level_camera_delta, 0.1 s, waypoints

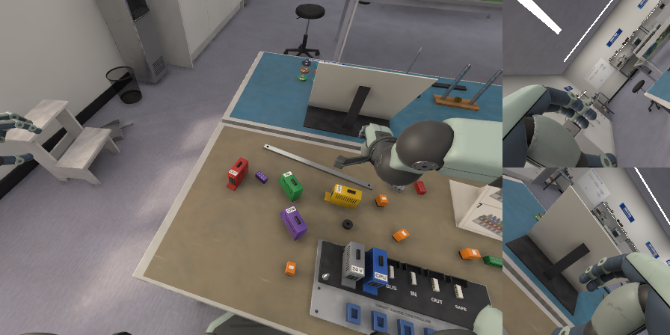R 282 425 385, 12 93 36, 27 -38 89, 55, tips 13 6 105, 20 73 105, 5 74 105, -9 34 55. L -422 312 296, 22 76 61, -26 65 -72, 40, tips 13 -13 104, 20 -65 106, 6 -66 105, -8 -34 55. Base. Head 0 53. Camera 1493, 0 80 61, 100 0 0

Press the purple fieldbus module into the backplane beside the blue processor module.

R481514501497509501501t500499500i500500500m500500500r500500500 L501499499500501500501t500500500i500500500m500500500r500500499 B500500501
